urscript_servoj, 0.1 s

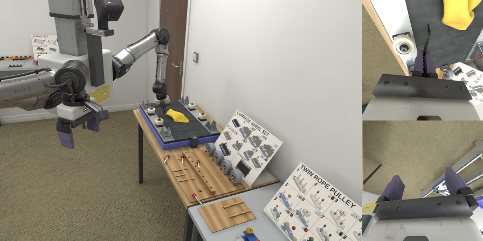R joints 151 73 -130 107 111 -104 31, 407 -448 542, 0 0 -100, 0 -100 0, 94. L joints -30 120 -40 132 18 -29 32, 228 513 176, 17 16 -97, 87 44 23, 4. Torso joints 449. Base. Camera 885 -927 932, -31 83 -46, 92 38 7
servoj([2.6368, 1.2684, -2.2681, 1.8703, 1.9351, -1.8108, 0.5395]) # right
rq_move(0) # right
servoj([-0.5246, 2.1024, -0.7001, 2.3055, 0.3181, -0.5086, 0.5595]) # left
rq_move(244) # left
set_torso([0.449])
set_base([0.000, 0.000, 0.0000])

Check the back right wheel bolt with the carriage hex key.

servoj([-0.4242, 2.0468, -0.7261, 2.2380, 0.4299, -0.5196, 0.7530]) # left
rq_move(255) # left
set_base([0.000, 0.000, 0.0001])
